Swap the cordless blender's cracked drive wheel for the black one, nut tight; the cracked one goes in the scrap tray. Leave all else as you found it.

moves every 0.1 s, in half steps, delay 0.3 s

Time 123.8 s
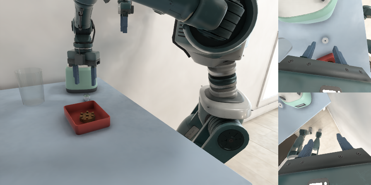C521 R483517502499600500478500598078e531481557 L451561433499600500599501488058e477475370

L502524501
L502548501502500501493e494518512
L503554499
L502546501499500502483
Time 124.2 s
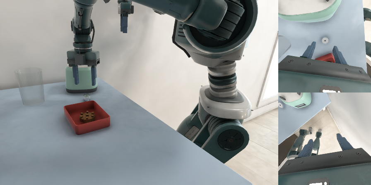C521 R483517502499600500478500598078e531481557 L450562433500600500600500490058e477475370

L502540501
L500534500
L501522498
hold
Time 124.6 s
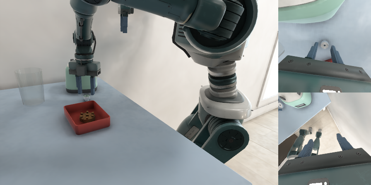C521 R483517502499600500478500598078e531481557 L451573433499600500600501490040e476479373

L500500500
L500498500500500500460
hold
L500500500
hold
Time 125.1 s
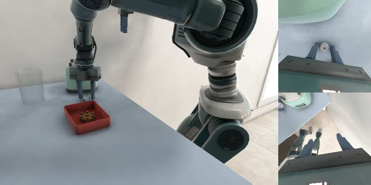C521 R483517502499600500478500598078e531481557 L451576433499600500600501490040e475482374

hold
hold
hold
hold
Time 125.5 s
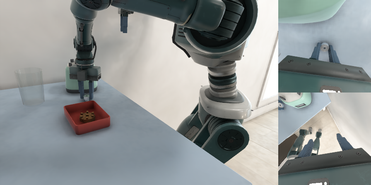C521 R483517502499600500478500598078e531481557 L451576433499600500600501490027e475482374

L499472502
L497442505
L492420516500496500500
L488412528501492498500
L483404541501488498500
L481404544500486500500
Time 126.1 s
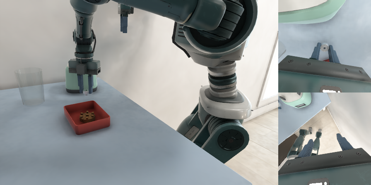C521 R483517502499600500478500598078e531481557 L451568434499600500600501491027e476479373

L480406548500486500500
L477412553500486500500
L472428567500484500500
L467450577500486500500
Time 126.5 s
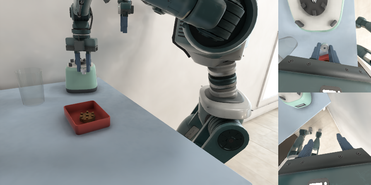C521 R483517502499600500478500598078e531481557 L447545444500600500600500501027e478469379

L467482577500488500500
L470508570501488503500
L478526547501492503500
L486532527
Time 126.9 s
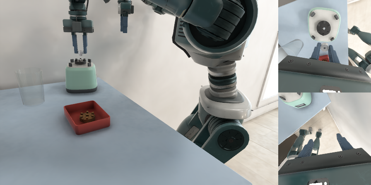C521 R483517502499600500478500598078e531481557 L441534457501600500599499510027e479468391

L493522510
hold
hold
hold
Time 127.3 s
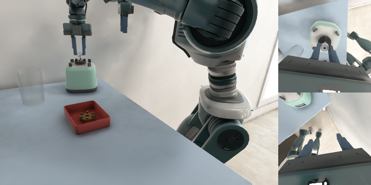C521 R483517502499600500478500598078e531481557 L437539466500600501599500515027e480475404

L502502501
L502504501
L503506499
L501508498
L500508500
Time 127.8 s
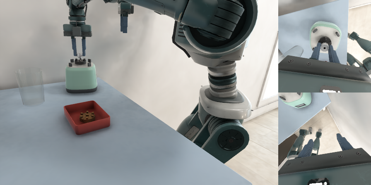C521 R483517502499600500478500598078e531481557 L437540466500600501599500515027e480476405

L500506500
hold
hold
L500500500500544500500
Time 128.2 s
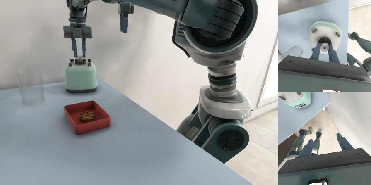C521 R483517502499600500478500598078e531481557 L437542466500600501599500515027e480477405

L500500500500590500500
L500502500500608500500
L500502500500608500500
L500502500498610499500
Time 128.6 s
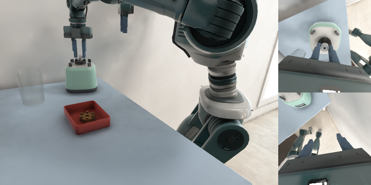C521 R483517502499600500478500598078e531481557 L437542466500600501599500483027e479478404

L500502500498610499500
L500502500501610498500
L500502500499608497500
L502502501499608497500
